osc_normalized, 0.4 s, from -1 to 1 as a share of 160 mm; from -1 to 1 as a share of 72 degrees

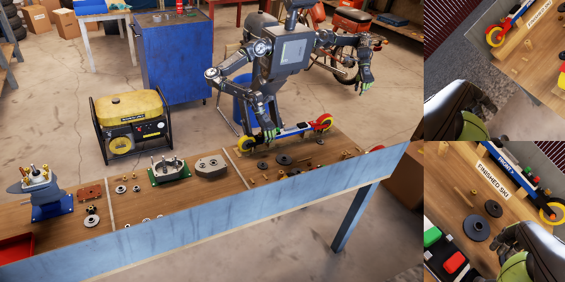R 460 -345 104, 0 1 -100, 97 26 0, 46, tips 24 15 125, 21 77 125, 4 77 125, -13 77 122, -28 79 109. L 401 288 224, 0 -1 -100, -96 27 -1, 23, tips 15 -21 125, 15 -73 126, 6 -43 74, -10 -40 66, -21 -39 59. Base. Camera 1494 -1088 1089, -71 29 -64, 37 93 1

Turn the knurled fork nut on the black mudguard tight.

[-0.066, -0.074, -0.004, 0.000, 0.000, 0.000, 0.19, -0.037, 0.007, -0.008, 0.000, 0.000, 0.000, 0.000, 0.000, 0.000, 0.000, 0.000, 0.000, 0.000, 0.000, 0.000, 0.005, -0.002, -0.001, 0.000, 0.000, 0.000, 0.53, 0.000, 0.000, 0.000, 0.000, 0.000, 0.000, 0.000, 0.000, 0.000, 0.000, 0.000, 0.000, 0.000, 0.000, 0.000, 0.001, 0.001, 0.001]
